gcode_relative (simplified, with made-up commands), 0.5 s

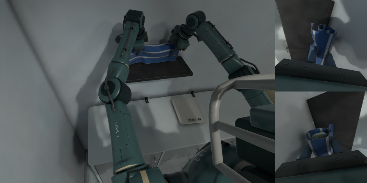R 676 -73 437, 40 20 -89, -91 2 -41, 55. L 682 94 447, 39 -21 -90, 91 -1 40, 24. Base. Camera 18 263 864, 66 -18 -73, -21 -98 4

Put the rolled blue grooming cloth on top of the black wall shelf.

T1 G91 G1 X-3.5 Y0.4 Z-18.6 A0.4 B3.9 C-0.4 S52.3
T2 G91 G1 X-4.1 Y0.0 Z-21.5 A0.2 B4.1 C0.0 S21.6
